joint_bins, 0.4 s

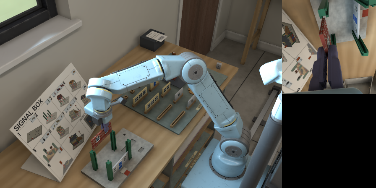R joints -15 30 40 77 -48 96 -65, 473 337 199, 0 0 -100, -100 0 0, 4. Torso joints 403. Base. Camera -74 863 1062, 43 -60 -68, -82 -58 0

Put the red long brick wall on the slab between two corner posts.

129 129 129 132 131 122 131 0 128 128 128 128
